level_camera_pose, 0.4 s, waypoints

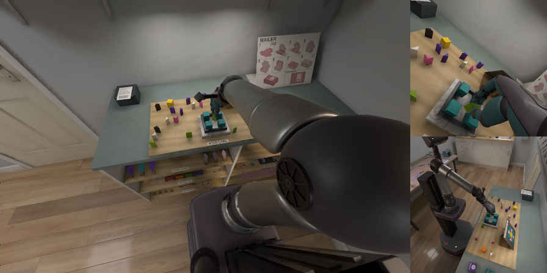R 48 463 468, 0 100 1, -19 -1 98, 10, tips 15 33 124, 24 55 126, 7 60 125, -10 41 61, -21 40 55. Base. Head -12 54. Camera 1418, 0 81 58, 100 0 0
R512616367500600501481499598010t500500500i500500500m500500500r500500500l500500500 B500500500 E500500

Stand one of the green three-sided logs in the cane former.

R512616367501600500502500600000t501505499i500498500m499496499l500500499
